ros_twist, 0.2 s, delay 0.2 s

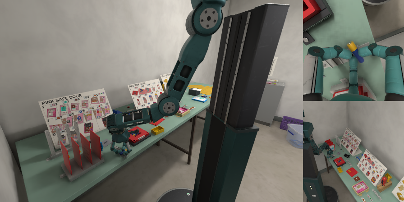R 414 -119 8, 0 1 -100, 32 95 1, 12, tips 0 -13 134, 17 10 137, -9 5 137. Base. Camera 362 534 559, -16 -92 -35, -99 17 1

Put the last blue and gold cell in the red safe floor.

twist: {linear: {x: -0.030, y: -0.047, z: 0.090}, angular: {x: -0.04, y: 0.06, z: -0.02}}
gripper: {position: 0.000}
thumb: {thumb_x: 0.000, thumb_y: 0.000, thumb_z: 0.000}
index: {index_x: 0.000, index_y: 0.000, index_z: 0.000}
middle: {middle_x: 0.000, middle_y: 0.000, middle_z: 0.000}
cmd_vel: {linear: {x: 0.000, y: 0.000}, angular: {z: 0.00}}
